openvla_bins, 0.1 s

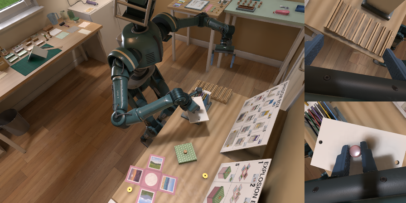R 239 30 1024, 58 26 77, 51 63 -59, 20. L 445 -237 1208, -9 95 31, -94 -18 30, 110. Base. Camera 1011, -12 -63 -77

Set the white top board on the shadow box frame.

129 125 130 130 137 139 0 128 128 128 128 128 128 255 128 128 128
